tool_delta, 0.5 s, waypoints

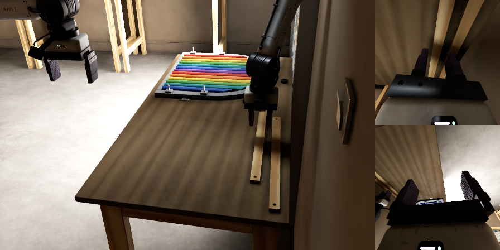R -309 371 910, 0 100 0, -97 0 24, 94. L 187 594 1022, 0 100 0, 98 0 -22, 40. Base. Camera 669, -3 50 86, 100 6 0

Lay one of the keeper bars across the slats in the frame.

R500500500 L516501559500500500500 B500500500
